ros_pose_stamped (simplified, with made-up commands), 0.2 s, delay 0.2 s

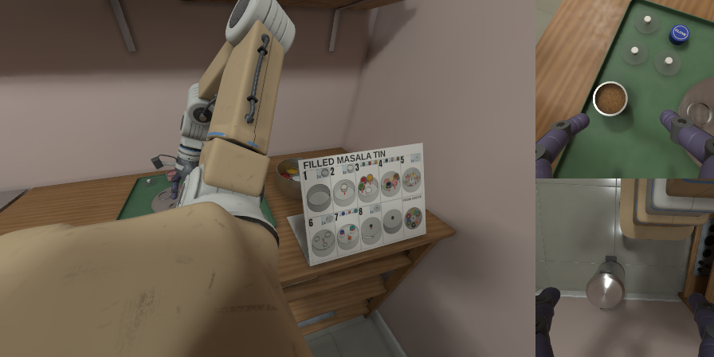R 274 -211 125, 0 0 -100, 0 100 0, 126, tips 0 -74 146, 0 74 147. L -108 541 127, -40 -18 -90, -42 91 0, 72, tips 0 44 146, 0 -44 147. Base. Head 75 35. Camera 46 87 500, 22 78 -58, 96 -27 0
right_pose: {position: {x: 0.2737, y: -0.2115, z: 0.1250}, orientation: {x: -0.001, y: -1.000, z: 0.000, w: 0.001}}
right_gripper: {position: 0.1261}
right_thumb: {thumb_x: 0.0000, thumb_y: -0.0744, thumb_z: 0.1461}
right_index: {index_x: 0.0000, index_y: 0.0736, index_z: 0.1467}
left_pose: {position: {x: -0.1078, y: 0.5407, z: 0.1274}, orientation: {x: 0.210, y: -0.951, z: 0.048, w: 0.220}}
left_gripper: {position: 0.0716}
left_thumb: {thumb_x: 0.0000, thumb_y: 0.0442, thumb_z: 0.1459}
left_index: {index_x: 0.0000, index_y: -0.0440, index_z: 0.1465}
base: {forward: 0.0000, left: 0.0000, turn_left: 0.000}
head: {pan: 1.301, tilt: 0.618}

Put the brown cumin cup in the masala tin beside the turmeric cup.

right_pose: {position: {x: 0.2733, y: -0.2121, z: 0.1254}, orientation: {x: -0.001, y: -1.000, z: 0.000, w: 0.001}}
left_pose: {position: {x: -0.1312, y: 0.5058, z: 0.1086}, orientation: {x: 0.147, y: -0.963, z: 0.033, w: 0.223}}
left_thumb: {thumb_x: 0.0000, thumb_y: 0.0438, thumb_z: 0.1459}
left_index: {index_x: 0.0000, index_y: -0.0443, index_z: 0.1465}
head: {pan: 1.299, tilt: 0.619}
